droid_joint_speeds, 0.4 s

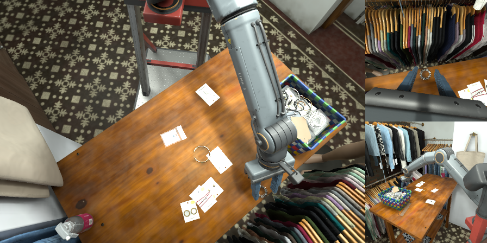R joints -33 45 74 -6 30 10, 777 446 32, 46 23 -86, 45 -89 0, 56. Torso joints 604. Camera 812 177 768, -31 -4 -95, -13 99 0

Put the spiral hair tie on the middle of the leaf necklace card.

[0.00, 0.05, 0.00, -0.01, -0.05, 0.01, 0.56, 0.000]
